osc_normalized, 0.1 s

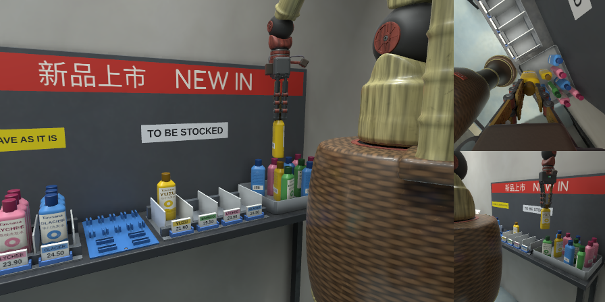R 432 -272 333, -1 -1 -100, 62 -78 0, 25. Base. Camera -35 662 368, 58 -80 -16, -81 -59 0

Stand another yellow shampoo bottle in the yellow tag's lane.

[0.078, 0.129, -0.002, 0.001, 0.000, -0.115, 0.72, 0.000, 0.000, 0.000]
